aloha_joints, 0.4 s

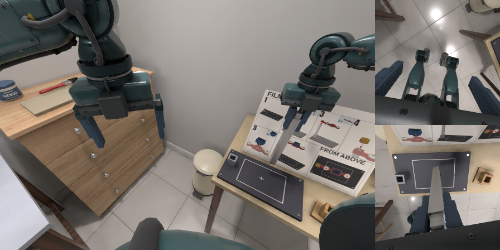R joints -15 116 15 109 -66 83 58, 372 -403 1051, -6 0 -100, -56 -83 4, 19. L joints 106 24 -77 109 -69 103 -90, 349 45 1126, 0 0 -100, 0 -100 0, 110. Torso joints 399. Base. Camera 112 -19 1337, 75 -17 -64, -22 -97 0
[1.854, 0.413, -1.343, 1.906, -1.205, 1.797, -1.577, 1.00, -0.269, 2.018, 0.258, 1.908, -1.154, 1.453, 1.016, 0.18, 0.399, 0.000, 0.000, 0.000]

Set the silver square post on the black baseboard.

[1.854, 0.413, -1.342, 1.906, -1.204, 1.797, -1.577, 1.00, -0.525, 2.291, 0.460, 1.842, -0.952, 1.275, 1.269, 0.00, 0.399, 0.000, 0.000, 0.000]
